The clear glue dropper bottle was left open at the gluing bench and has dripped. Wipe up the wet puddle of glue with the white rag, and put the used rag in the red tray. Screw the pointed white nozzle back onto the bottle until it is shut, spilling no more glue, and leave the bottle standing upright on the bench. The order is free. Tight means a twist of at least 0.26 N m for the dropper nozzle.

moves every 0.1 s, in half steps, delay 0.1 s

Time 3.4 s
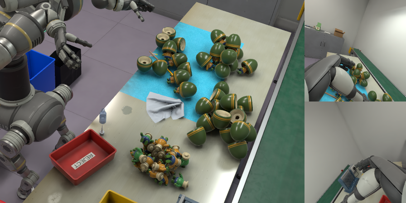C542 R466689510591536478477500403081t513490603i518589604m503590605r489590602l476588586e390695481 L517708615584544468461509408081t513510603i518411604m503411605r489410602l476412586e474653673

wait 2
Ri501500500r500491501l500498501
Rm501500500r500464495l502480506
Ri502500500m502500500r502446473l505455497
Rr502456456l506448473
Rr502478462l504466460
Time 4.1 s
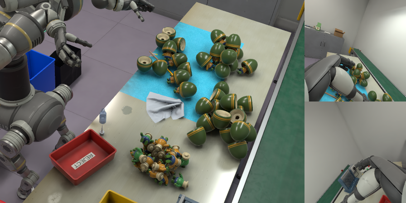C542 R466689510591536478477500403081t513490603i519589604m505590605r490544588l479555590e390695481 L517708615584544468461509408081t513510603i518411604m503411605r489410602l476412586e474653673

hold
Rr500500495l500500487
Rr500501496l500500496
Rl500500498
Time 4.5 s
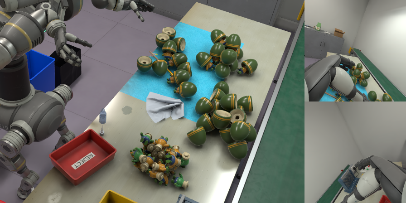C542 R466689510591536478477500403081t513489603i520589604m505590605r491533559l482533552e390695481 L517708615584544468461509408081t513510603i518411604m503411605r489410602l476412586e474653673

Rr500500498 Li501500500r500509501l500502501
Rr500500499 Lm501500500r500536496l502520506
Li502500500m502500500r502554473l505545497
Lr502545457l506552474
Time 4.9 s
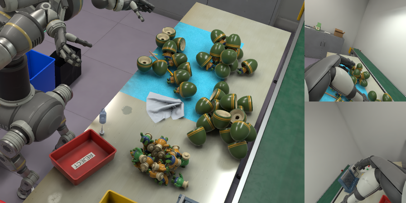C542 R466689510591536478477500403081t513489603i520589604m505590605r491534556l482533550e390695481 L517708615584544468461509408081t513510603i519411604m504411605r489433602l477423590e474653673

Lr502522461l504534460
hold
Ll500500487
Lr500500498l501500498
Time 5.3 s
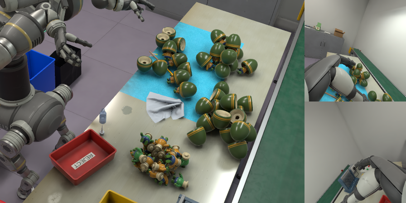C542 R466689510591536478477500403081t513489603i520589604m505590605r491534556l482533550e390695481 L517708615584544468461509408081t513511603i520411604m505411605r491467559l482467553e474653673

L500502502r500500498l500500498
L501508508496498504500
L505516518487492511500e497506518
L508528531479486516500r500500499e494508528
